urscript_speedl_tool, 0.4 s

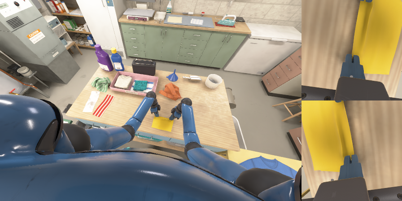R 179 827 330, -34 93 -16, 22 24 94, 2. L 56 829 361, 24 93 -29, -22 -24 -95, 2. Base. Camera 851, 0 85 53, 100 0 0

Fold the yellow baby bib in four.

speedl(in_tool([-0.003, 0.001, 0.001, 0.00, 0.00, 0.00]), a=5) # right
rq_move(255) # right
speedl(in_tool([0.000, 0.000, 0.000, 0.00, 0.00, 0.00]), a=5) # left
rq_move(255) # left
set_base([0.000, 0.000, 0.000])
